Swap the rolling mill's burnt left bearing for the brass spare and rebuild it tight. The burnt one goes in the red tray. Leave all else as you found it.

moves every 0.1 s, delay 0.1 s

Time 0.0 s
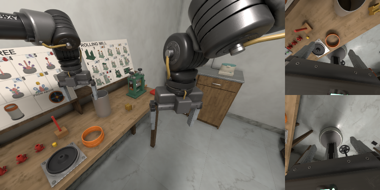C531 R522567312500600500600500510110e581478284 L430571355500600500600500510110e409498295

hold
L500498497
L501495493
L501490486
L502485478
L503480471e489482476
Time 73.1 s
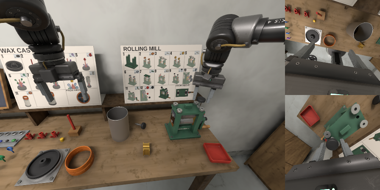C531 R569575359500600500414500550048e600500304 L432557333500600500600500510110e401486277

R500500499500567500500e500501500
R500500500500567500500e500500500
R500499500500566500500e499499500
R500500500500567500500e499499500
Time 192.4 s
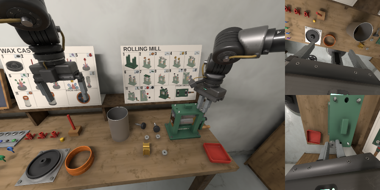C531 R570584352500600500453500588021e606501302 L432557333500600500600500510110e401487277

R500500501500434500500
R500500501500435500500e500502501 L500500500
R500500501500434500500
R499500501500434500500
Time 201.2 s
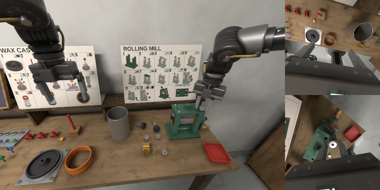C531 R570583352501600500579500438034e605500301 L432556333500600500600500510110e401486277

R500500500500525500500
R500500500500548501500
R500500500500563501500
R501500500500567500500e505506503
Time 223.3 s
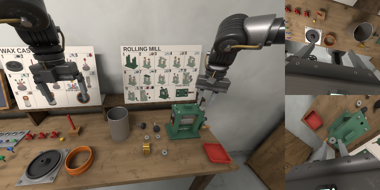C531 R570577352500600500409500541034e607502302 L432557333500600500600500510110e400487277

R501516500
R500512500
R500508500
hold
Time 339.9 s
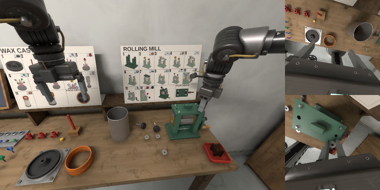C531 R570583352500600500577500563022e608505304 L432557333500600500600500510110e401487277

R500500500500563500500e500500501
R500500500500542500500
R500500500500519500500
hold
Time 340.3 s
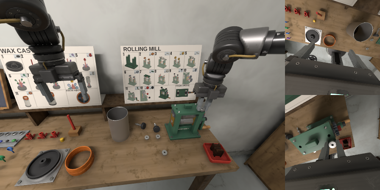C531 R570584352500600500600500490022e608505304 L432557333500600500600500510110e400487277

hold
R500500500500500500512
hold
hold
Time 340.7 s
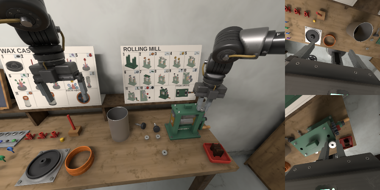C531 R570584352500600500599500487022e608505304 L432557333500600500600500510110e400487277

hold
R500500500500496500500
R500500500500475500500
R500500500500451500500e496494497
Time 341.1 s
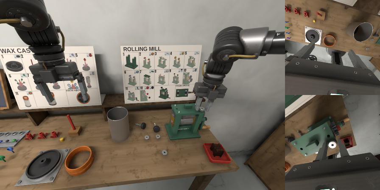C531 R570584352500600500599500488034e608505304 L432557333500600500600500510110e400487277

R500500500500436500500
R500499500500433500500
R500499499500433500500e495491495
R500500499500433500500
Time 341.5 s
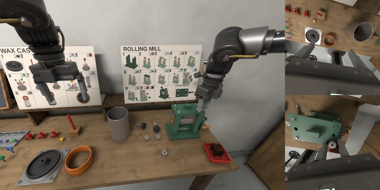C531 R570584352500600500581500558034e607503303 L432557333500600500600500510110e400487277

R500500500500433500500e498497498
R500500500500434500500
R500500500500434500500
R500500500500433500500e501500500
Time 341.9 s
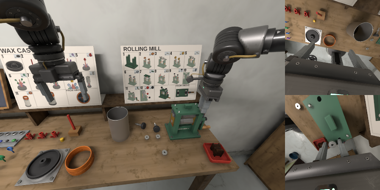C531 R570583352500600500494500600034e606501302 L432557333500600500600500510110e400487277

R500500500500432500500
R500500500500433500500e503503502
R500500500500433500500
R500500500500434500500
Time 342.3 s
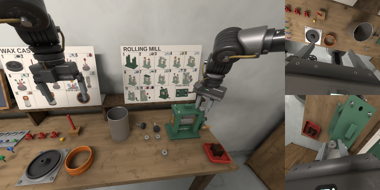C531 R570584352500600500425500566034e606501302 L432557333500600500600500510110e400487277

R500499500500433500500e500500499
R500499499500433500500
R500500500500433500500e502502500
R500500500500433500500
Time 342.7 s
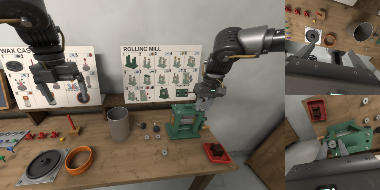C531 R570583352500600500404500472034e606501302 L432557333500600500600500510110e400487277

R500500500500433500500
R500500500500432500500e501501500
R500500500500433501500
R500500500500434501500
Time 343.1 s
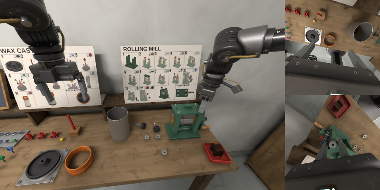C531 R570584352501600500453500412034e605501302 L432557333500600500600500510110e400487277

R500500500500433500500e501502501
R499499499500432500500
R499499500500433500500
R500500500500437500478
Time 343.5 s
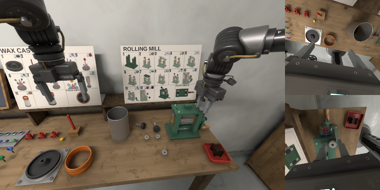C531 R570583352500600500539500408034e606501302 L432557333500600500600500510110e400487277

R500500500500458499500
R500500499500481500500
hold
R500500500
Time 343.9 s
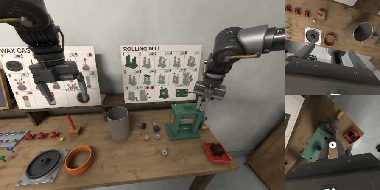C531 R570583352500600500584500446023e605500301 L432557333500600500600500510110e400487277

hold
R500500500500500500500
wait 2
R500500500500525500500
R500500500500550500500
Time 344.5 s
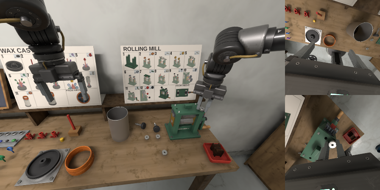C531 R570583352500600500579500439022e605500301 L432557333500600500600500510110e400487277

R500500500500565500500
R500500500500567500500
R500500500500567500500e503506504
R500500500500567500500
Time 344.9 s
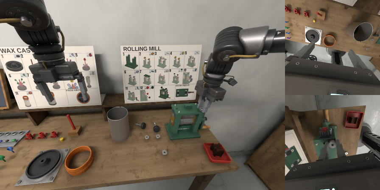C531 R570583352500600500514500401022e607503303 L432557333500600500600500510110e400487277

R500500500500567500500
R500500500500568500500e500501501
R500500500500567500500
R500500500500566500500e500501501
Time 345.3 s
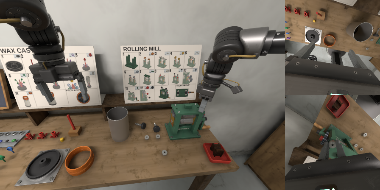C531 R570584352500600500423500436022e608505304 L432557333500600500600500510110e400487277

R500500501500567500500e499499500
R500500501500567500500e498497499
R500500501500567500500
R500500501500567500500e499499499
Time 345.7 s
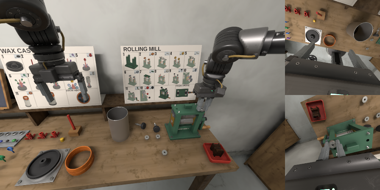C531 R570584352500600500400500509022e608505304 L432557333500600500600500510110e400487277

R500500501500567500500
R500500501500568499500e500500500
R500500501500566499500e499498499
R500500500500567499500e498496499
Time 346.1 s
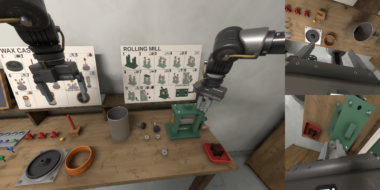C531 R570584352500600500445500584022e608505304 L432557333500600500600500510110e400487277

R500500500500566499500
R500500500500567500500e499498499
R500500500500568500500
R500500500500567500500e500501500
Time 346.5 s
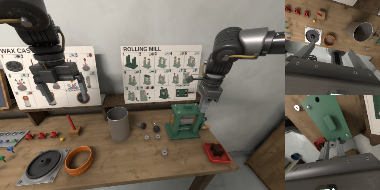C531 R570584352500600500531500595022e608505304 L432557333500600500600500510110e400487277

R500500500500567500500e499499499
R500500500500567500500e499497499
R500500500500566500500
R500500500500562500500
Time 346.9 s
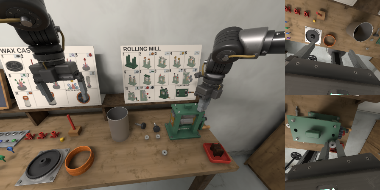C531 R570584352500600500594500535022e608505304 L432557333500600500600500510110e400487277

R500500500500542500500e502504501
R500500500500519500500
hold
hold
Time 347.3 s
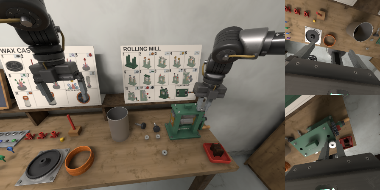C531 R570584352500600500599500487022e609506304 L432557333500600500600500510110e400487277

hold
R500500500500500500512
hold
hold
hold
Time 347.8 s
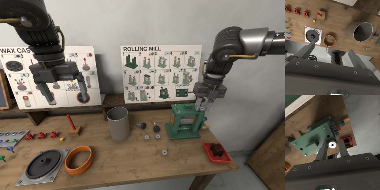C531 R570584352500600500599500486034e609506304 L432557333500600500600500510110e400487277

R500500500500486500500
R500500500500462500500
R500499500500443500500e496493496
R500499500500435500500
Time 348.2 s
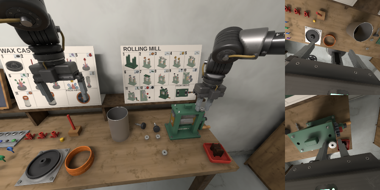C531 R570584352500600500599500517034e609506304 L432557333500600500600500510110e400487277

R500499500500433500500
R500500499500433500500e495491496
R500500499500433500500
R500500500500433500500
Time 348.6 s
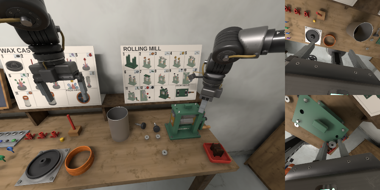C531 R570584352500600500548500588034e607503303 L432557333500600500600500510110e400487277

R499500500500433500500e500499499
R500500500500434500500
R500500500500434500500e502502500
R501500500500433500500
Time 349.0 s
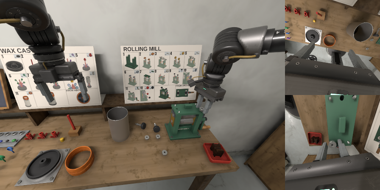C531 R570584352500600500461500592034e606501302 L432557333500600500600500510110e400487277

R500500500500433500500
R500500500500433500500e502501500
R500500500500433500500
R500500500500434500500
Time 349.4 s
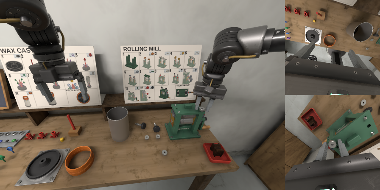C531 R570584352500600500404500527034e606501302 L432557333500600500600500510110e401487277

R500500500500433500500e501500500
R500499499500433500500
R500500500500434501500e503503501
R500500500500433500500
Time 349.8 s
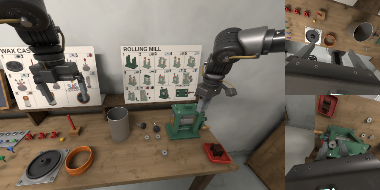C531 R570584352500600500426500433034e606501302 L432557333500600500600500510110e400487277

R500500500500433500500
R500499500500433500500e500501501
R499499500500434500500
R500500500500433500500
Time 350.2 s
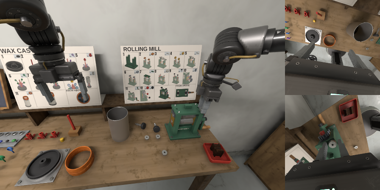C531 R570584352500600500495500400034e606501302 L432557333500600500600500510110e400487277

R500500500500433500500e499500500
R500500499500433500500
R500500500500446500478
R501500500500470500500
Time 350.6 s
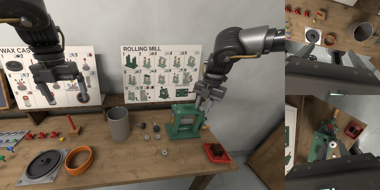C531 R570584352500600500575500433034e606501302 L432557333500600500600500510110e400487277

hold
hold
hold
hold
R500499500500525500500
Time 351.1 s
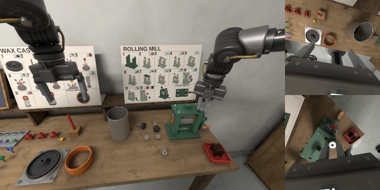C531 R570584352500600500584500446021e606500301 L432557333500600500600500510110e400487277

R500500500500550500500
R500500500500565500500
R499499500500567500500
R499499500500568500500
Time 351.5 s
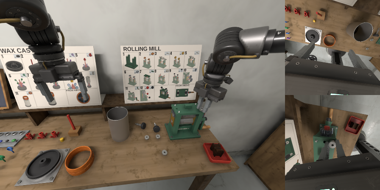C531 R570584352500600500536500407021e607503302 L432557333500600500600500510110e400487277

R499499500500568500500e503506504
R499500500500566500500e499500501
R499500500500566500500e498498499
R499500501500566500500
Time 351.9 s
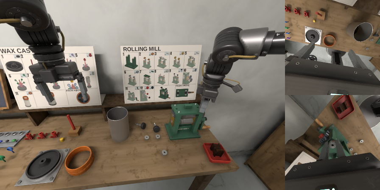C531 R570584352500600500449500414021e608505304 L432557333500600500600500510110e400487277

R500500501500567500500e499499499
R500500501500567500500
R500500501500567500500e501500500
R500500501500566500500e500498499
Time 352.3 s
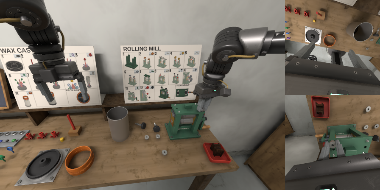C531 R570584352500600500401500487021e608505304 L432556333500600500600500510110e401487277

R500500501500567500500
R500499501500568500500e501501501
R500499501500568500500e499498499
R500499501500567499500e498496498
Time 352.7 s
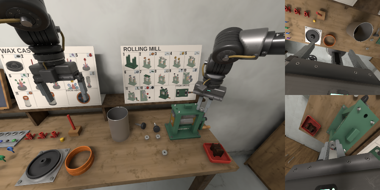C531 R570584352499600500436500577021e608505304 L432557333500600500600500510110e400487277

R500499501500566499500
R500499501500567499500e499499500
R500499501500567500500e498498499
R500499500500568500500
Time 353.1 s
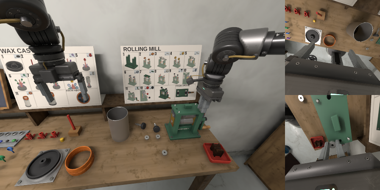C531 R570584352500600500508500600021e608506304 L432557333500600500600500510110e400487277

R500499500500568500500e499498499
R501499500500569500500
R501499500500569500500e500500501
R500500500500569500500
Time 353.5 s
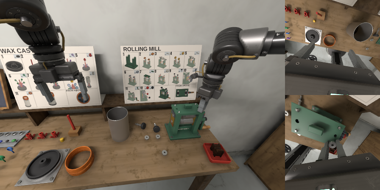C531 R570584352500600500588500547022e609506304 L432557333500600500600500510110e400487277

R500500500500565500500e498498499
R500500500500544500500
R500500499500521500500
hold
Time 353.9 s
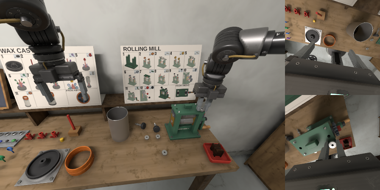C531 R570584352500600500599500489023e608505304 L432557333500600500600500510110e400487277

hold
hold
R500500500500500500512
hold
hold
